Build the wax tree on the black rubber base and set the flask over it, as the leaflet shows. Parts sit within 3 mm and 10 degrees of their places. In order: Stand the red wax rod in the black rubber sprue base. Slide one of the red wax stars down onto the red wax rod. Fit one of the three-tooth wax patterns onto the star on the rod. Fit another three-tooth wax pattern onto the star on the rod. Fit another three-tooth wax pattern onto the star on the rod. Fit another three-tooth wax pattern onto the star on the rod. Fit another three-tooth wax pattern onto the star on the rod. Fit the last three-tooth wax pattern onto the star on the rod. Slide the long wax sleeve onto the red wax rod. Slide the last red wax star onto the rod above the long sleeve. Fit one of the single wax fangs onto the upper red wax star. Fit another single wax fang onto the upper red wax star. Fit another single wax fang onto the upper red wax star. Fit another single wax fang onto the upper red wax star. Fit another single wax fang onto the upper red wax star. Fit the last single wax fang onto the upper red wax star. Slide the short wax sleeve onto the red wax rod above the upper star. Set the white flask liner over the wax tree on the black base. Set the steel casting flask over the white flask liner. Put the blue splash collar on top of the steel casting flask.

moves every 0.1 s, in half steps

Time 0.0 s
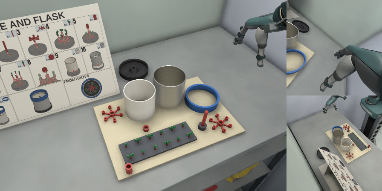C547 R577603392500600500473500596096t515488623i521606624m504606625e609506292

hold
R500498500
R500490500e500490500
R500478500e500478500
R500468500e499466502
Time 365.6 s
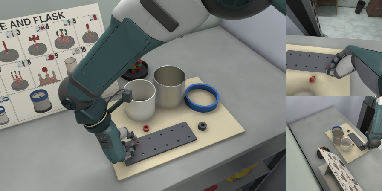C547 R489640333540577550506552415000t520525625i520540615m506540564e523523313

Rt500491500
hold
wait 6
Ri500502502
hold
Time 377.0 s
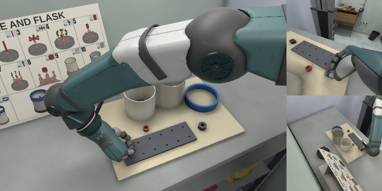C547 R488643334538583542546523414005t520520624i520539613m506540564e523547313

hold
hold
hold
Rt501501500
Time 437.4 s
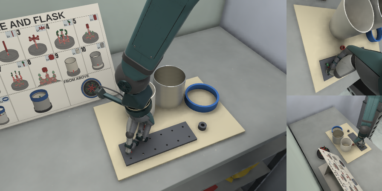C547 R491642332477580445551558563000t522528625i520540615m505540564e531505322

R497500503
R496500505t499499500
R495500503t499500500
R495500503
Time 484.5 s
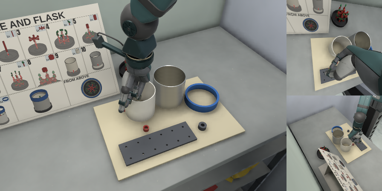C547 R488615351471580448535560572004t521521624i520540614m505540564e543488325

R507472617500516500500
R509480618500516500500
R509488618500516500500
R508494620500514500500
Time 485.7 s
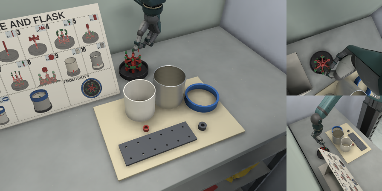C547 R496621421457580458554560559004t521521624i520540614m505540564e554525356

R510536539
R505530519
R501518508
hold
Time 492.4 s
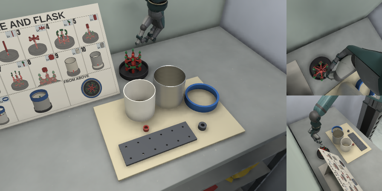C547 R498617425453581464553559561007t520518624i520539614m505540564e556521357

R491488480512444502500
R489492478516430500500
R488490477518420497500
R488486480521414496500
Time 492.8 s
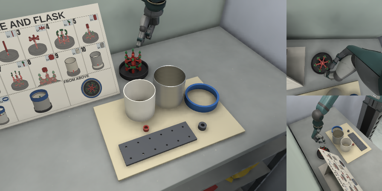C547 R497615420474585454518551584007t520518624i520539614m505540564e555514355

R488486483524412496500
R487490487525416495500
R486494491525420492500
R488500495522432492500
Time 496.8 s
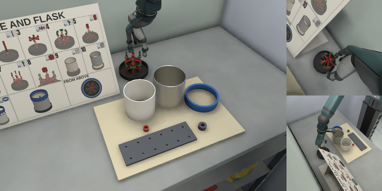C547 R494621418518596477440529575037t515519624i521602626m505540564e552515353

hold
hold
hold
R500500503
hold
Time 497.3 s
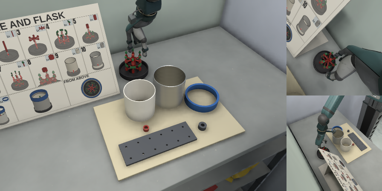C547 R494621418518596477440529575037t515519624i521602626m505540564e552515353

R502500501
R503500500
hold
R503498500
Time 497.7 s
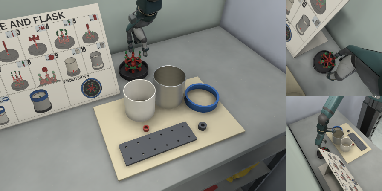C547 R495621418518596477440529575037t515519624i521602626m505540564e552515353

hold
hold
R500500500
hold
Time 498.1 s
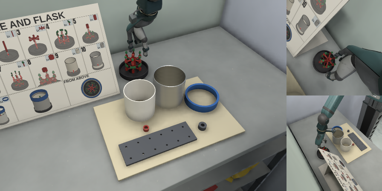C547 R495621418518596477440529575037t515519624i521602626m505540564e552514353

hold
R501500498
hold
hold
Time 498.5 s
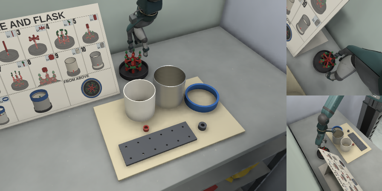C547 R495621418518596477440529575037t515519624i521602626m505540564e552514353

R501500498
hold
hold
hold
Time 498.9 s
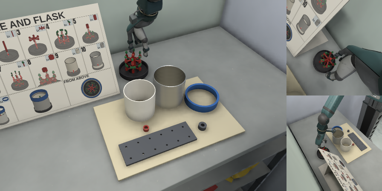C547 R495621418518596477440529575037t515519624i521602626m505540564e552514353

hold
hold
hold
hold
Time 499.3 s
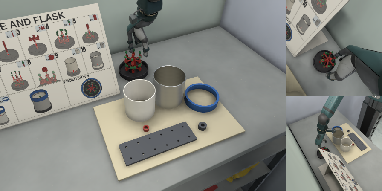C547 R495621418518596477440529575037t515519624i521602625m505540564e552514353

hold
hold
hold
hold
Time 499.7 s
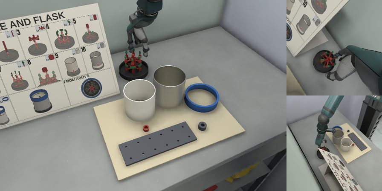C547 R495621418518596477440529575037t515519624i521602625m505540564e552514353

R497500500
hold
hold
hold
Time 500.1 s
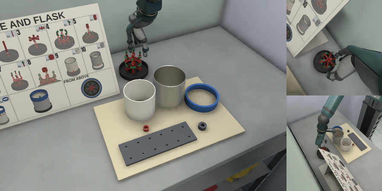C547 R495621418518596477440529575037t515519624i521602625m505540564e552514353

R500492500
R500488500
R500486500500502500500
R501488498499506502500
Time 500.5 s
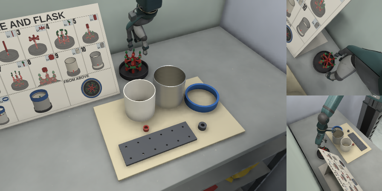C547 R495619418518596477441529575037t515519624i521602625m505540564e552513352

R503490497496518505500
R507490495494530508500
R509490495490544512500
R509494495489552514500
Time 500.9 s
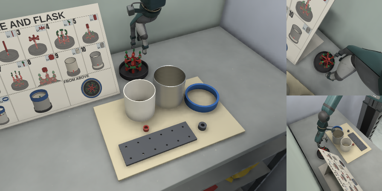C547 R496617416504595469459530586037t515519624i521602625m505540564e553509352

R507500495489550514500
R505506497491542511500
R504510498494528508500
R503510500497514503500
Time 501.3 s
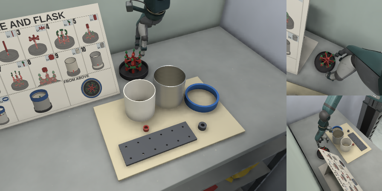C547 R496618415488593464481533592037t515519624i521602625m505540564e554507352

R503510500
R500512500500502500500
R500512500
R500508500
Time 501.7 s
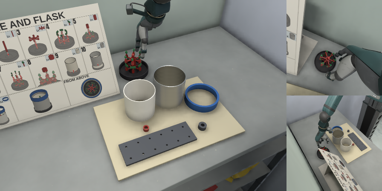C547 R496620415487592464482533592037t515519624i521602625m505540564e554509352

hold
R500500500
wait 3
R499502502
hold
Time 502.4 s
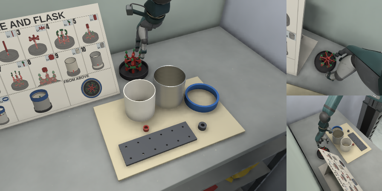C547 R496621416487593464482533593037t515519624i521602625m505540564e554509353

R497502500
hold
R498500499500498500500
hold
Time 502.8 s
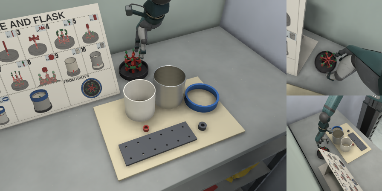C547 R495621415488593464481533592037t515519624i521602625m505540564e554510353

R497500500
hold
hold
hold
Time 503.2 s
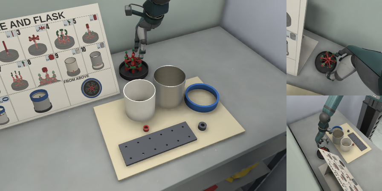C547 R495621416488593464481533592037t515519624i521603625m505540564e554510353

hold
hold
hold
hold
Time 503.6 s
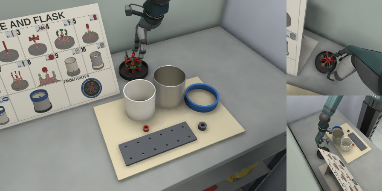C547 R495621416488593464481533592037t515519624i521603625m505540564e554510353

hold
hold
hold
hold
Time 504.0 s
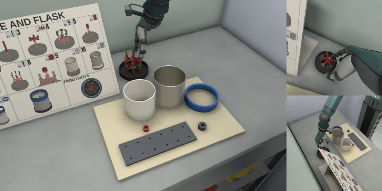C547 R495621416488593464481533592037t515519624i521603625m505540564e554510353

hold
hold
hold
R502500501
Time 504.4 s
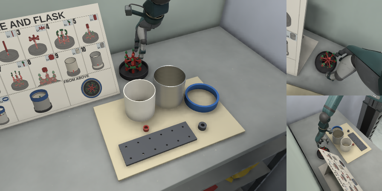C547 R495621416488593464481533592037t515519624i521603625m505540564e554510353

hold
hold
hold
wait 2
R499498502
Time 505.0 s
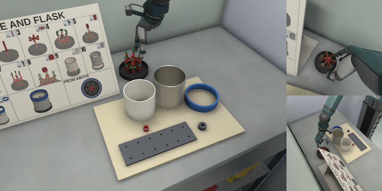C547 R495621416488593464481533592037t515519624i521603625m505540564e554510353

hold
hold
hold
hold
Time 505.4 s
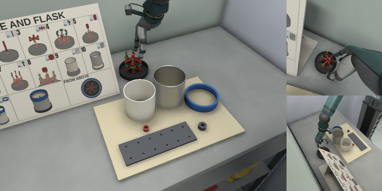C547 R495621416488593464481533592037t515519624i521603625m505540564e554510353

R500500503
hold
hold
hold
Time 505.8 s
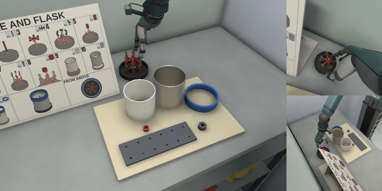C547 R495621416488593464481533592038t515519624i521604625m505540564e554511353

hold
hold
R503500500
hold
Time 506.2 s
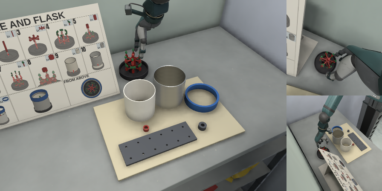C547 R495621416488593464481533592038t515519624i521604625m505540564e554510353

hold
R500500500500502500500
hold
R502500501500500500500
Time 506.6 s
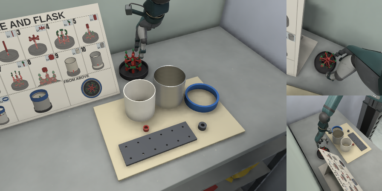C547 R495621416487593464482533593038t515519624i521604625m505540564e554510353

hold
R500500500
hold
R500494500
R503488500
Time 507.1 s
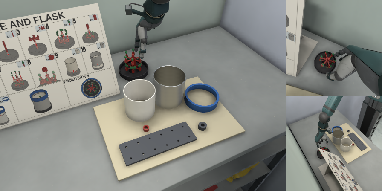C547 R495621416488593464481533592038t515519624i521604625m505540564e554510353

R501486498
R500486497
R495482493
R491482485500498500500
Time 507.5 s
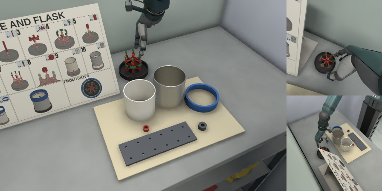C547 R495617416488593464481533592038t515519624i521604625m505540564e554507352

R484488472500494500500
R478496464500492500500
R478504464500492500500
R481508469500494500500
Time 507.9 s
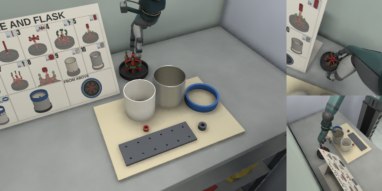C547 R491616409489593464477533592038t515519624i521604625m505540564e552505349

R488512480
R493516489
R497518497
R498514499
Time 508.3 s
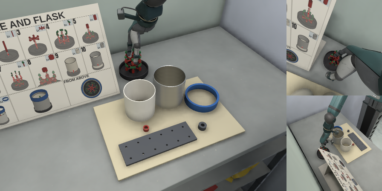C547 R489619406490593464476533591038t515519624i521604625m505540564e551506348

R500510500
R500506500
R500504500
hold
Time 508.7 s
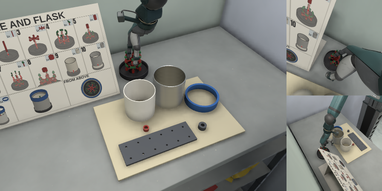C547 R489621406490593464476533591038t515519624i521604625m505540564e550507349

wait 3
R500500500
R498500499
hold
R498500499500498500500
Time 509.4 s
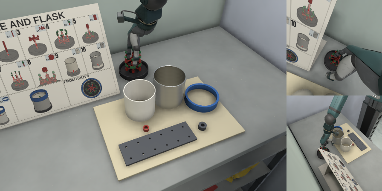C547 R489621406490593464476533591038t515519624i521604625m505540564e550507349

hold
R499500502500500500500
hold
hold
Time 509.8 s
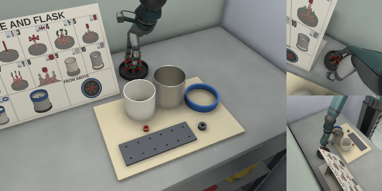C547 R489621406490593464475533591038t515519624i521604625m505540564e550508349

hold
hold
R499500502
hold
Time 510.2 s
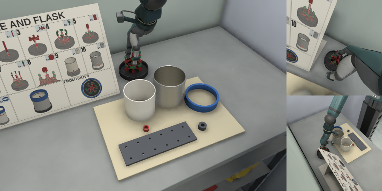C547 R489621406490593464475533591038t515519624i521604625m505540564e550508349

hold
hold
hold
hold
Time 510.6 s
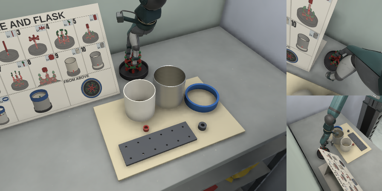C547 R489621406490593464475533591038t515519624i521604625m505540564e550508349

hold
hold
hold
hold
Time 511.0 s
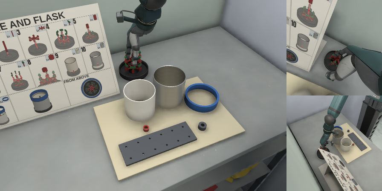C547 R489621406490593464475533591038t515519624i521604625m505540564e550508349

hold
hold
hold
hold
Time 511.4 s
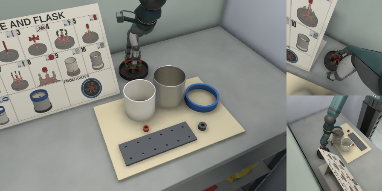C547 R489621406490593464475533591038t515519624i521604625m505540564e550508349

hold
hold
hold
hold
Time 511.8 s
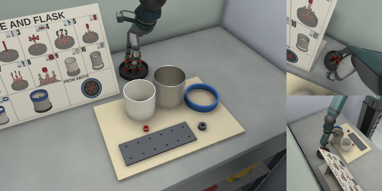C547 R489621406490593464475533591038t515519624i521604625m505540564e550508349

hold
hold
hold
hold
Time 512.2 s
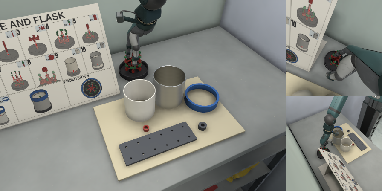C547 R489621406490593464475533591038t515519624i521604625m505540564e550508349

hold
hold
hold
hold
